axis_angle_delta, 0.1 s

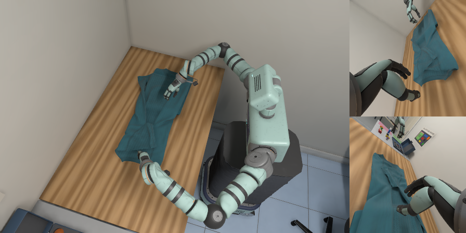R 543 -165 961, 12 12 -99, 71 69 17, 34, tips 12 16 105, 18 63 105, 4 63 105. L 612 272 991, 25 -4 -97, -41 90 -14, 44, tips 13 -11 105, 18 -67 105, 3 -68 106. Base. Camera 449 698 2061, 4 -55 -83, -99 -15 5

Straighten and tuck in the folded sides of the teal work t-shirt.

right position: 0.9 -1.0 0.0; rotation: -0.01 -0.12 -0.99 3.5; gripper: 3.4; thumb: 0.0 0.0 0.0; index: 0.0 0.0 0.0; middle: 0.0 -0.1 0.0
left position: 0.0 0.1 0.0; rotation: -0.99 0.15 0.07 0.1; thumb: 0.0 0.0 0.0; index: 0.0 0.0 0.0; middle: 0.0 0.0 0.0
base: 0.0 0.0 0.0
